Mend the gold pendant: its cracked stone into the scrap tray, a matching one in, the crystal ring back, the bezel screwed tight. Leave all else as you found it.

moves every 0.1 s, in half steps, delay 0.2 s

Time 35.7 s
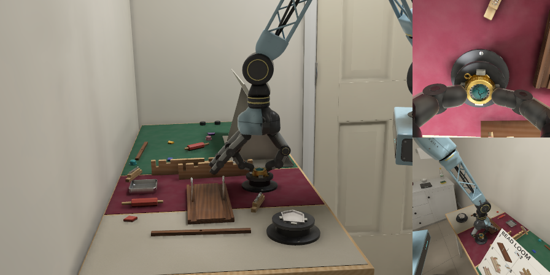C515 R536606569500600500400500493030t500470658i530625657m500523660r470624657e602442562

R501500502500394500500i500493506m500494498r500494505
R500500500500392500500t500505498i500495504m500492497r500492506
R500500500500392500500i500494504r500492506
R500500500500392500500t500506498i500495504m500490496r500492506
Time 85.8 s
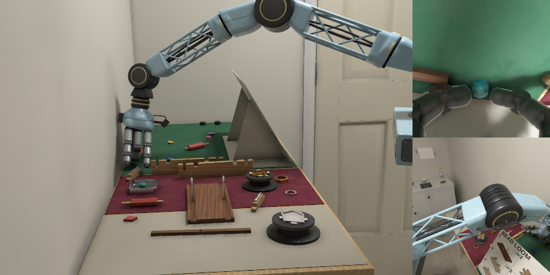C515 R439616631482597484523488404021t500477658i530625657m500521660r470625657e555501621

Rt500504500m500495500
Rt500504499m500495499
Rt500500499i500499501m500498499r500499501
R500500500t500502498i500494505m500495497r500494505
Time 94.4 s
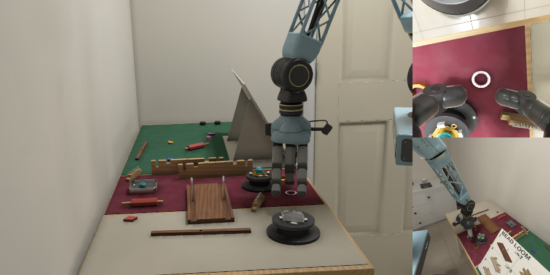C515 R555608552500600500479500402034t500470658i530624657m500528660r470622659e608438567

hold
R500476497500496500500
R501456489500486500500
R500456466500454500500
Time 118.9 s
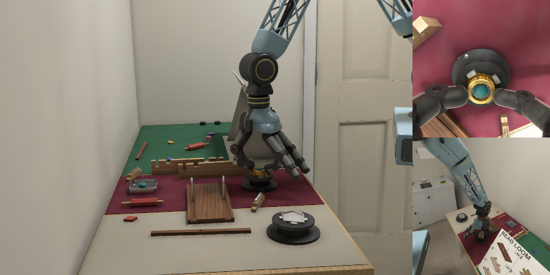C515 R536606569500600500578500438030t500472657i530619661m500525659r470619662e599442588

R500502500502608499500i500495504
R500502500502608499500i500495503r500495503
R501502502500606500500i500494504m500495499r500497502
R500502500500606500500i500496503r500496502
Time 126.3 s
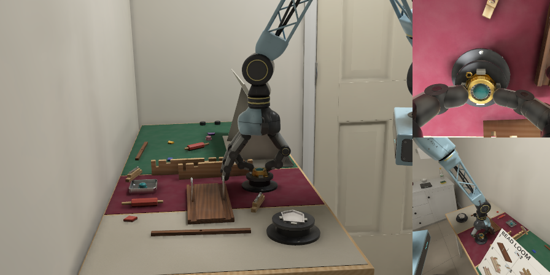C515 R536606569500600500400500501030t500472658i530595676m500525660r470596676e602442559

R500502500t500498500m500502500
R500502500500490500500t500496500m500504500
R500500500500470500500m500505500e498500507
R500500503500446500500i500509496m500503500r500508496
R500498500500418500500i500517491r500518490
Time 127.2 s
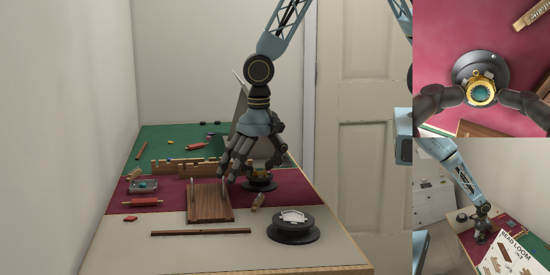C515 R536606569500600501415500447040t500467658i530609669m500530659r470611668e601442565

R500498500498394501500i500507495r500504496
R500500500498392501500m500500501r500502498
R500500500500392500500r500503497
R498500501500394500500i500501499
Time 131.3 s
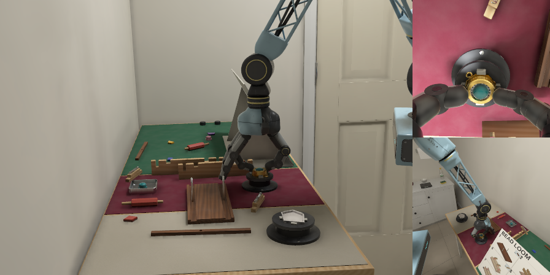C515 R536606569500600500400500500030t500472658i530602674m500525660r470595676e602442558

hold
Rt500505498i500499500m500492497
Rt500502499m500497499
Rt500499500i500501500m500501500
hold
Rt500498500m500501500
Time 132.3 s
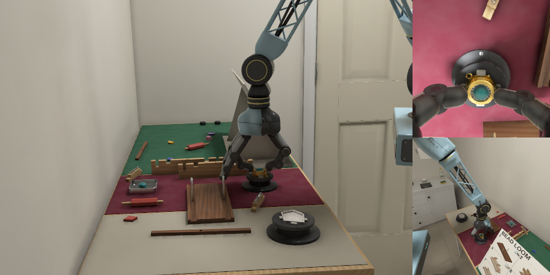C515 R536606569500600500400500499032t500470658i530601674m500526660r470595677e602442558

R501498502500404500500i500510494r500512493
R500498500500394500500i500516489r500518490
R500500500500392500500r500523486
R498500501500392500500r500518488e496498538
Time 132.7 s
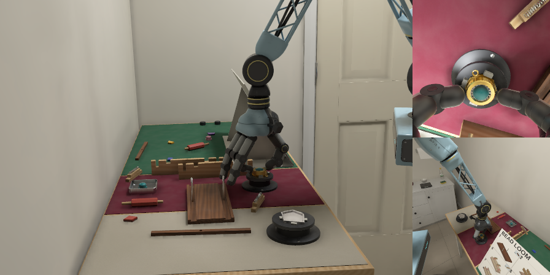C515 R536607569500600500412500452040t500467658i530603673m500530660r470597675e601442564

R498500501498392501500t500501500i500507495r500511491
R500498500498394501500i500506495r500506495
R501500502500394500500i500513489r500504496
R501500502500392500500
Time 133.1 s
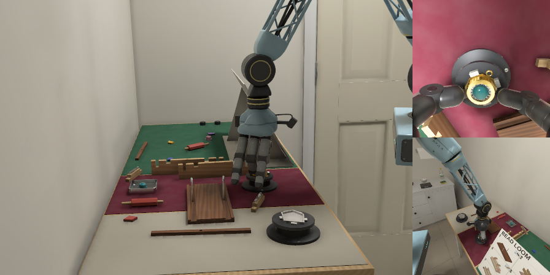C515 R536607569500600500472500404041t500467658i530612667m500531660r470621660e600441573

R500500500500392500500e496502538
R500500500500394500500i500505496r500504496
R502500499500394500500i500504496r500503497
R500500500497394500500i500503497
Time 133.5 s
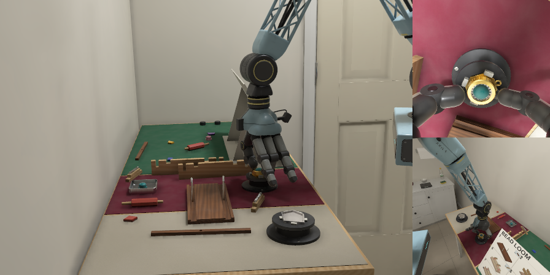C515 R536607569500600500548500412040t500467658i530621660m500531660r470621660e599442582

R500500503497394500500i500501499
R498500501500410500500e496506535
R500500500500448500500r500503497
hold
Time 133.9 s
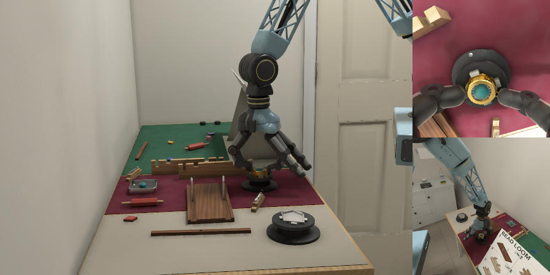C515 R536607569500600500595500470040t500467658i530625657m500531660r470621661e598443591

R500500500
Rr500503497
Rt500503500m500498500r500505495
Rt500505500m500495500r500506495
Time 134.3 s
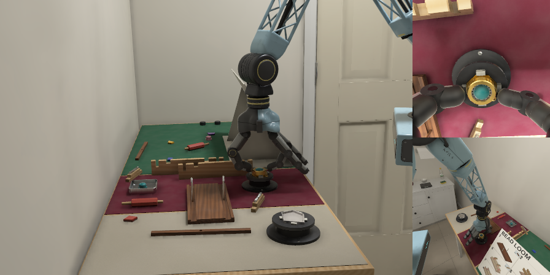C515 R536607569501600500600499493040t500467658i530624657m500531660r470619662e598443594

hold
Rt500504500m500495500
Rt500503500m500500501
Rm500501500
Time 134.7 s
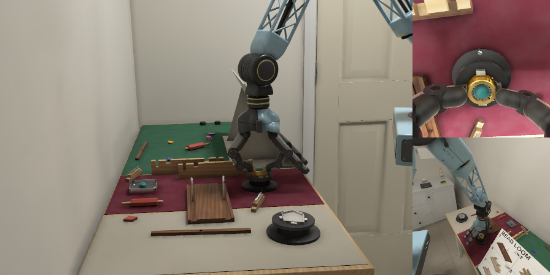C515 R536607569501600500600499493033t500471658i530624657m500527660r470622660e598443594

R500500500500508500500t500499499m500497499
R500500500500528500500t500500499i500496504m500494498r500498502
R500500500500556500500i500493506m500494498r500495504
R500500500500582500500t500502499i500493506m500494498r500494505
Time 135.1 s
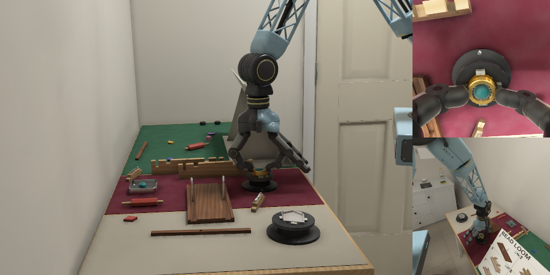C515 R536607569501600500599499488031t500472658i530624657m500527660r470624658e598443593

R500500500500600500500i500495504r500495504
R500500500500608500500i500496503r500494504e505494448
R500500500502608499500i500497502r500495504
R500500500502608499500i500496503r500495504
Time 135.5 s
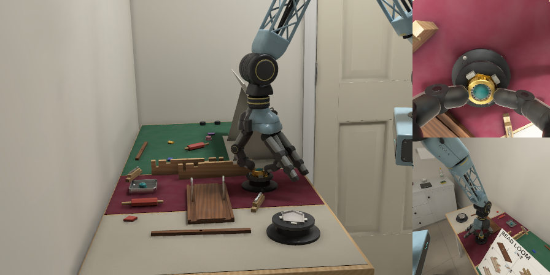C515 R536606569500600499575499433030t500472657i530617663m500525660r470618663e599442588

R498502501502608499500i500496503r500495503
R500502500500606500500t500503499i500495503m500494499r500497502
R500500500500606500500t500504499i500496503m500494498r500497502
R500500500502606499500i500495503m500493498r500495503
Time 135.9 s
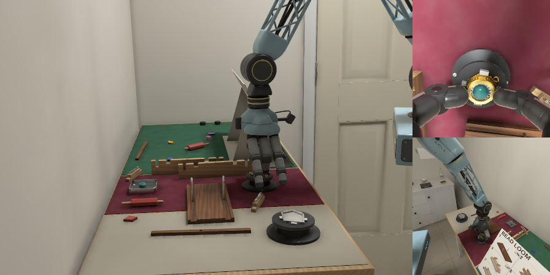C515 R536606569501600500505500400030t500472657i530613667m500525659r470611668e600441578

R500502500502608499500t500505498i500494503m500492497
R500502500502608499500t500506498i500495503m500491497r500494503e504502449
R500502500501608502500i500493504r500493504
R500502500501606502500i500492504r500493504
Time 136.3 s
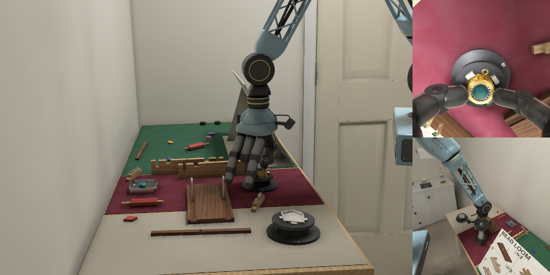C515 R536606569501600500434500425029t500472658i530605671m500525660r470606671e600441570

R500502500500606500500i500494503r500493504
R500502500500580500500t500506497i500496502
R500502500500538500500i500496502r500497501
hold
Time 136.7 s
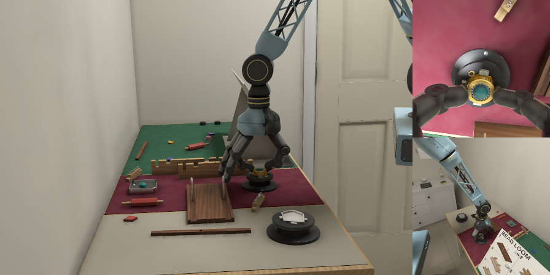C515 R536606569500600500400500492029t500472658i530598675m500524660r470598675e601442561

hold
Rt500504498m500494498r500499500
Rt500501499i500501500m500498499r500500501
Rt500499500m500501500r500501500
hold
Rt500499500m500502500
R500502500500496500500t500498500
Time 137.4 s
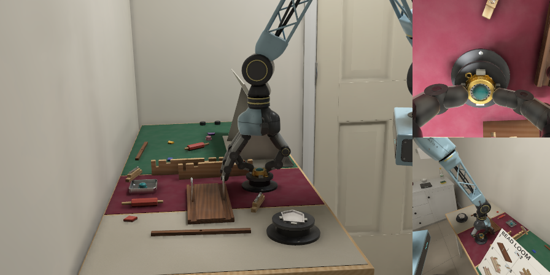C515 R536606569500600500400500500030t500471658i530596676m500525660r470596676e602442559

R500502500500476500500t500495500m500504500
R500500500500454500500t500494500m500504500
R500498500500426500500t500497500i500505497r500505497
R501498502500404500500i500514492m500502500r500516491e496496532
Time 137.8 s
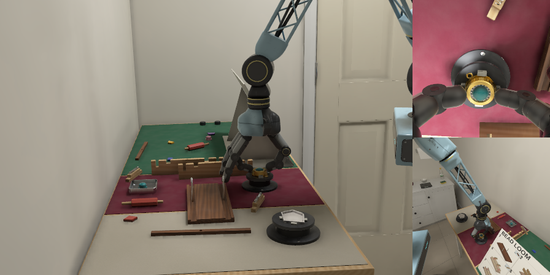C515 R536607569500600500401500489036t500469658i530596676m500528660r470597676e601442559

R501500502500394500500i500517490r500520488
R500500500500392500500t500501500i500516490r500516489
R500500500500394500500i500514490r500512491
R500500500500394500500i500510492r500509493
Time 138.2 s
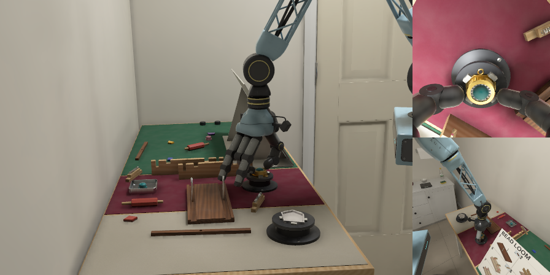C515 R536607569500600500430500429040t500466658i530611668m500530660r470613666e601442566

R500500500500394500500i500506494
R500500500500394500500i500504496r500503498
R501498502499394498500i500504496r500502498e497502540
R501500502499394498500i500505496
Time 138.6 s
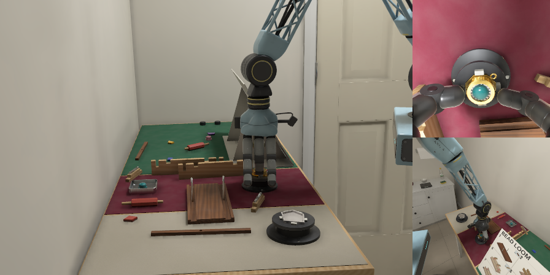C515 R536607569500600501500501400040t500467657i530621661m500530660r470623659e600441575

R500500500498392501500
R500500500498392501500i500504496
R500500500498414501500
R500500500500454500500i500501499
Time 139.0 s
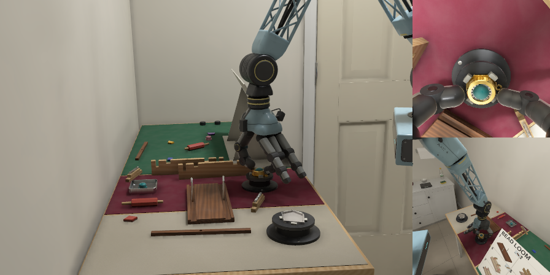C515 R536607569500600500570500429040t500467657i530624658m500530660r470625657e599442584

hold
hold
hold
Rt500504500m500497500
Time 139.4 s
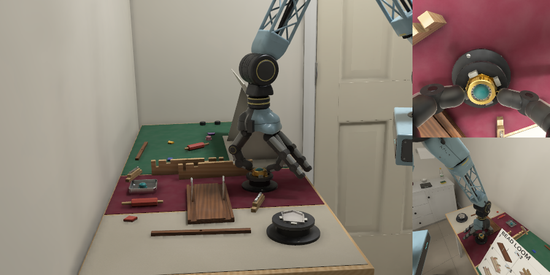C515 R536607569500600500588500453040t500467657i530625657m500530660r470625657e599442589

Rt500505500m500495500
Rt500505500
Rt500504500m500495500
Rm500501500
R500500500500504500500t500500499i500499501m500497499
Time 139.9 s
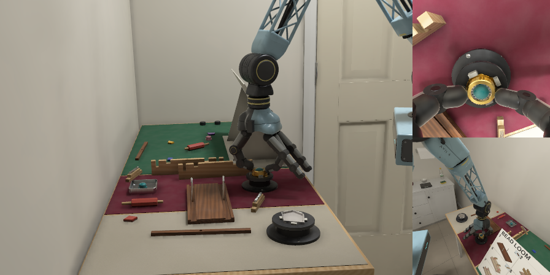C515 R536607569500600500588500453032t500471657i530625657m500527660r470625657e599442589

R500500500500532500500t500501499i500496504m500495498r500496503
R500500500500564500500i500495505m500494498r500494505e502496469
R500500500500590500500t500502499r500494505
R498502501500600500500i500498502r500495504
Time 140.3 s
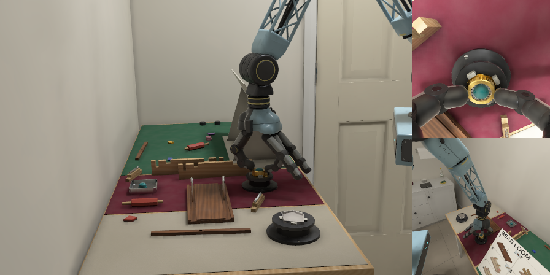C515 R536606569500600500580500440031t500472657i530623658m500526660r470622659e599442588

R498502501500604500500
R498502501500604500500
R500502500500606500500
R500500500502606499500t500503499m500495499r500499501e503500452
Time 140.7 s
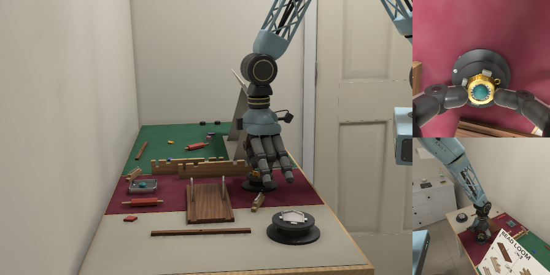C515 R536606569500600500521500402030t500472657i530620661m500525659r470617663e600441580

R500500500502604499500i500499500
R500502500500604500500i500499501r500498501
R501502502500606500500t500505498i500498502m500494498r500497502
R501502502500606500500i500495504m500493498r500497502e503506452
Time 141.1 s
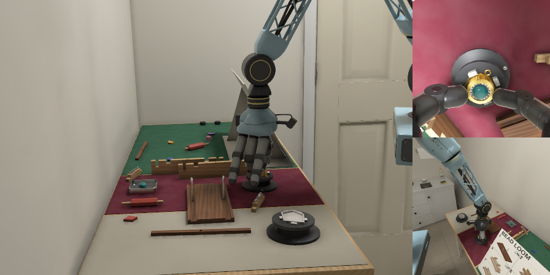C515 R536606569500600500448500415029t500471658i530619662m500524659r470616664e600441571

R500502500502598499500i500498502r500497502
R502502499502562499500t500506498i500499501m500491498r500497502
R500502500500524500500t500507497i500498501m500491497r500497502
Ri500499501m500490497r500497502
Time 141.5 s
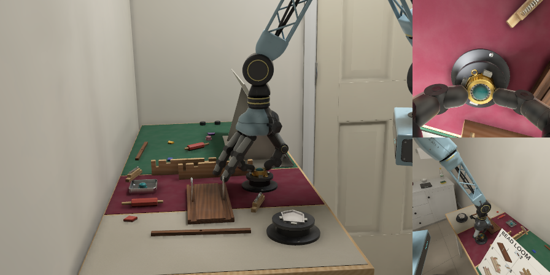C515 R536606569500600500405500470030t500471658i530616664m500524660r470612666e601442562

Rt500508497i500498501m500489496r500497502
R501502502502504499500t500508496i500497502r500497502
R501502502502528499500t500509496i500497502m500488495r500496502
R501502502500550500500i500495503m500487495r500496502
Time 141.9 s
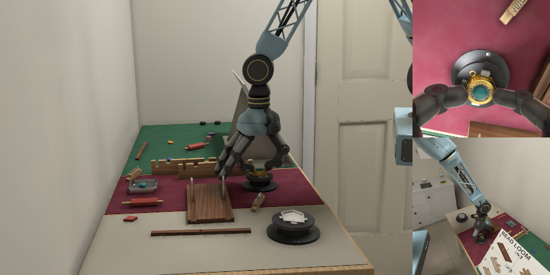C515 R536606569500600500403500475029t500472658i530614665m500524660r470609668e602442561

R500502500500540500500
Rt500510495i500495503m500485493r500497502
R501504502499504498500t500511495i500494504m500484493r500497502
Ri500493504r500496502
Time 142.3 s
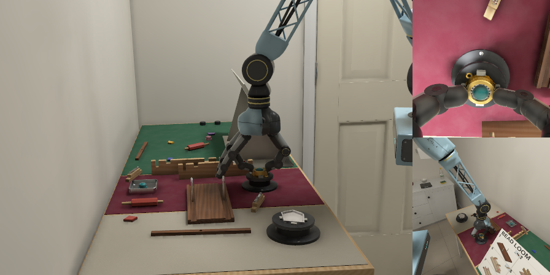C515 R536606569500600500400500499030t500472658i530609669m500524660r470605671e602442558

Rt500512494m500483492r500497502
Rt500509496i500498501m500486495
Rt500503499i500502499m500495499r500501500
R501504502500500500500t500499500i500503498m500500501r500502499
Rm500501500
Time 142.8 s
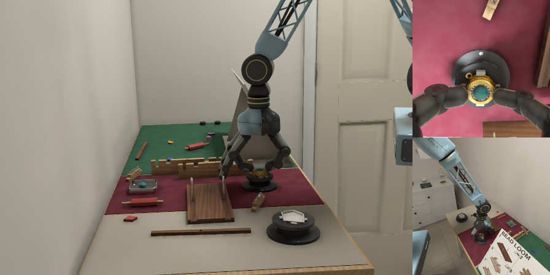C515 R536606569500600500400500500030t500472658i530602673m500525660r470601673e602442558

Rt500499500i500502499
Rt500498500m500502500
R501498502t500496500m500504501
R500482500t500492500i500506496m500509501r500507496
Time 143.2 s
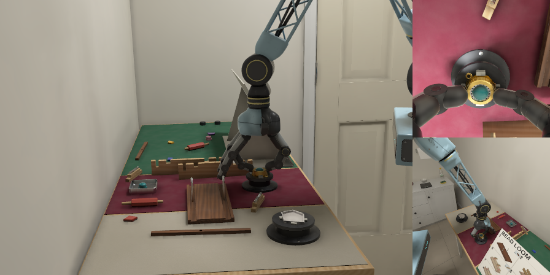C515 R536606569500600500400500500031t500471658i530606671m500525659r470603672e602442558

R503462500t500491503i500512492m500512503r500514491
R514440501501500504500t500490508i500514490m500511507r500516489
R528426502499500508500t500489513i500511491m500509511r500513490
R541420504499500511500t500491513i500507494m500505511r500509493
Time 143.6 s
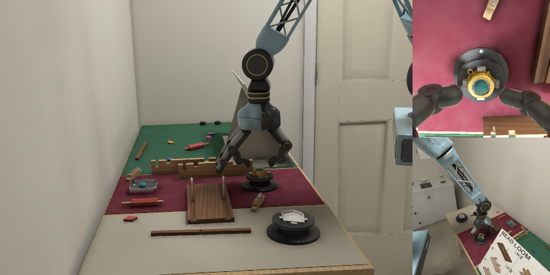C515 R536601569500600500400500500048t500463659i530614666m500535662r470612667e604441559

R544420504499500514500t500495509i500505496m500504509
R544422504499500514500t500498505m500503506r500503498
R544424504499500514500i500501499m500502503
R535436504501500510500m500501501
